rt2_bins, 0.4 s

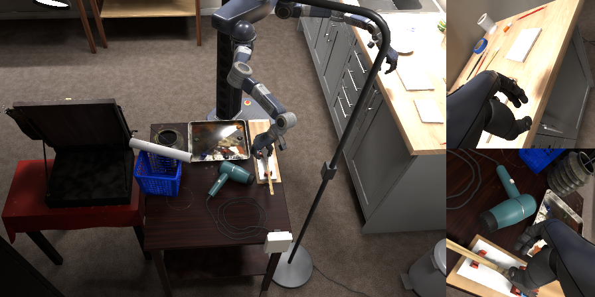R 475 -590 123, 14 15 -98, -78 -59 -20, 28, tips 15 25 124, 24 68 125, 7 68 125, -10 41 65, -22 39 60. L 711 161 239, 3 1 -100, -100 0 -3, 21, tips 15 -29 124, 23 -65 125, 6 -65 125, -10 -41 66, -21 -39 59. Base. Camera 899 -1540 1505, -34 50 -79, 81 59 2

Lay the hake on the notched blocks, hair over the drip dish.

0 107 115 154 128 128 128 180 128 128 128 128 128 128 128 128 128 128 128 128 128 128 128 128 128 128 128 128 128 199 128 128 128 128 128 128 128 128 128 128 128 128 128 128 128 128 128 128
